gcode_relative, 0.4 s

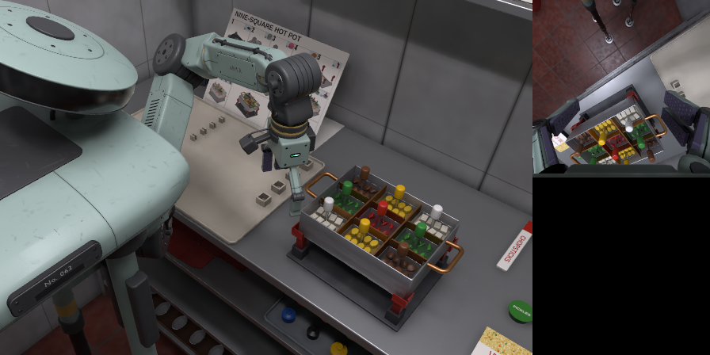R 434 -185 266, 0 0 -100, 55 83 0, 120. Base. Camera -165 -603 945, 59 45 -66, 64 -77 4

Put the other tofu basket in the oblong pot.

M2
